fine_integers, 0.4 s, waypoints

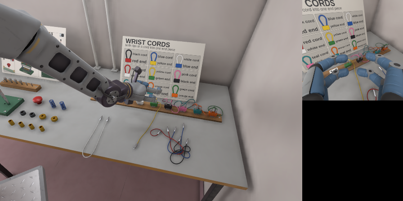R 889 233 162, 81 31 -50, 39 -92 6, 40, tips 18 -17 131, 18 39 140, -18 18 130, -18 -17 131. Camera 601 -259 622, 38 63 -67, 87 -49 3
88925,23273,16164,-25422,-5612,-14847,4002,1847,-1739,13084,1842,3863,13986,-1842,1750,13024,-1842,-1716,13065

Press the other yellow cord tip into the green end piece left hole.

85509,20686,17688,-27735,-6786,-10706,3629,1848,-1747,13083,1842,3401,13437,-1842,1761,13017,-1842,-1705,13073
